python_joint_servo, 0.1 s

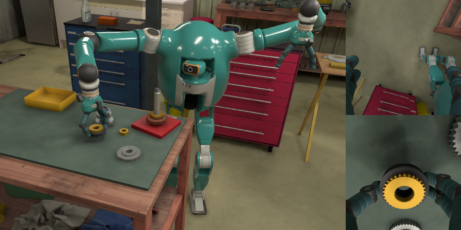R joints 92 80 -75 77 -80 82 52, 555 -420 57, 3 4 -100, -83 56 0, 59, tips 0 -39 145, 12 37 146, -12 38 147. L joints 112 112 -63 115 -60 111 -55, 327 404 279, -1 0 -100, 0 -100 0, 126, tips 0 75 145, 12 -74 147, -12 -74 147. Torso joints 440. Base. Camera 1592 -148 698, -88 2 -48, 0 100 4
right.servo_j([1.602, 1.391, -1.313, 1.344, -1.392, 1.424, 0.900])
right.gripper.move(0.059)
right.move_thumb(0.000, -0.039, 0.145)
right.move_index(0.012, 0.037, 0.146)
right.move_middle(-0.012, 0.038, 0.147)
left.servo_j([1.957, 1.961, -1.092, 2.005, -1.050, 1.931, -0.958])
left.gripper.move(0.126)
left.move_thumb(0.000, 0.075, 0.145)
left.move_index(0.012, -0.074, 0.147)
left.move_middle(-0.012, -0.074, 0.147)
torso.move(0.440)
base.move(0.000, 0.000, 0.000)

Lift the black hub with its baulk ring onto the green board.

right.servo_j([1.558, 1.378, -1.319, 1.344, -1.407, 1.371, 0.901])
right.gripper.move(0.043)
right.move_thumb(0.000, -0.019, 0.142)
right.move_index(0.012, 0.024, 0.144)
right.move_middle(-0.012, 0.023, 0.144)
left.servo_j([1.956, 1.963, -1.093, 2.006, -1.050, 1.930, -0.959])
